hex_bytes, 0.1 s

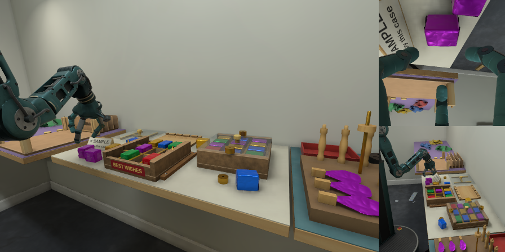R -446 168 694, -42 90 12, -67 -22 -71, 73, tips 0 -45 152, 39 22 152, -39 22 152. Base. Camera 261, -1 21 98, 100 4 0

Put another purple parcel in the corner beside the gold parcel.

8197F186C80580B810815800800800800800800800800800800800800
